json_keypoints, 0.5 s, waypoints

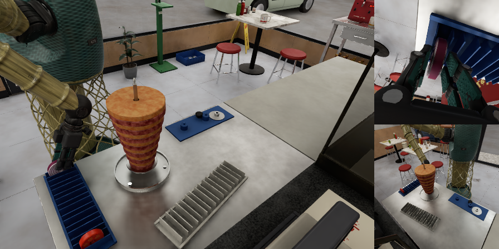R 433 -487 73, -21 -40 -89, 89 -46 -1, 29. Camera 1089 -872 744, -31 73 -60, 90 42 5
{"arm": {"points": [459.1, -439.5, 179.9, 411.5, -475.6, 72.9, 455.2, -498.5, 72.6]}}

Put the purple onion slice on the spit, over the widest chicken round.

{"arm": {"points": [458.3, -439.4, 180.5, 416.6, -478.4, 73.4, 448.8, -495.3, 73.2]}}
